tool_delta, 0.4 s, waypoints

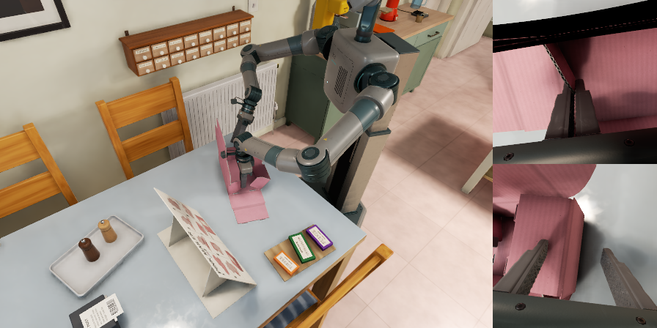R -39 1008 1183, -34 81 -47, -22 42 88, 78. L 4 1063 949, -1 100 0, -25 0 97, 4. Base. Camera 1100, 1 70 71, 100 -2 0

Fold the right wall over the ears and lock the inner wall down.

R496483508489499495448 L499502504500499501496 B500500500
